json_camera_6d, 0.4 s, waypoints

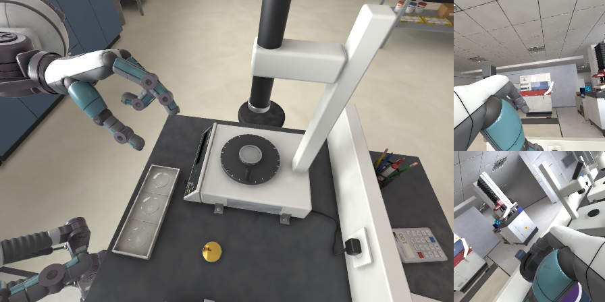R -150 188 211, 88 -5 48, 34 77 -54, 119, tips 21 -14 152, 30 130 154, 6 130 155. L -122 -46 351, 67 69 25, -73 58 35, 45, tips 22 -13 154, 21 -102 155, 8 -54 93. Camera 701, 1 -60 -80
{"right": {"position": [-0.150, 0.188, 0.211], "rotation": [0.337, -0.636, -0.694, 0.341, 0.770, -0.540], "gripper": 0.119, "thumb": [0.021, -0.014, 0.152], "index": [0.030, 0.130, 0.154], "middle": [0.006, 0.130, 0.155]}, "left": {"position": [-0.122, -0.046, 0.351], "rotation": [-0.099, 0.424, -0.900, -0.732, 0.582, 0.355], "gripper": 0.045, "thumb": [0.022, -0.013, 0.154], "index": [0.021, -0.102, 0.155], "middle": [0.008, -0.054, 0.093]}}

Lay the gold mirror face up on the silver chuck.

{"right": {"position": [-0.151, 0.188, 0.211], "rotation": [0.336, -0.636, -0.694, 0.341, 0.769, -0.540], "gripper": 0.119, "thumb": [0.021, -0.014, 0.152], "index": [0.030, 0.130, 0.154], "middle": [0.006, 0.130, 0.155]}, "left": {"position": [-0.099, -0.006, 0.338], "rotation": [-0.225, 0.643, -0.732, -0.738, 0.378, 0.559], "gripper": 0.045, "thumb": [0.022, -0.013, 0.154], "index": [0.021, -0.102, 0.155], "middle": [0.008, -0.055, 0.093]}}
